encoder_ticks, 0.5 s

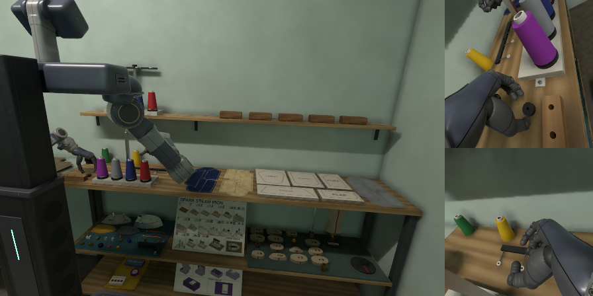R joints 47 39 -77 91 54 -42 45, 546 -22 126, 0 75 -66, 100 0 0, 19, tips 17 23 107, 17 70 107, 6 44 74, -10 40 66, -21 39 60. L joints 68 28 -57 89 59 -86 -64, 450 260 37, 1 -3 -100, -52 85 -3, 40, tips 15 -19 124, 23 -75 125, 6 -75 125, -10 -40 66, -21 -39 60. Torso joints 606. Base. Camera -632 -634 522, 96 13 -27, 14 -99 3
2587,2495,1167,3083,2658,1573,2559,19,17,23,107,17,70,107,6,44,74,-10,40,66,-21,39,60,2822,2361,1396,3057,2715,1065,1325,40,15,-19,124,23,-75,125,6,-75,125,-10,-40,66,-21,-39,60,606,0,0,2048

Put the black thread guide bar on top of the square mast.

2442,2580,1184,2987,2482,1488,2644,19,17,23,106,17,71,107,6,44,75,-10,40,65,-21,38,60,2821,2362,1396,3057,2714,1064,1327,40,15,-19,125,23,-75,125,6,-74,125,-10,-40,67,-21,-39,60,606,0,0,2048
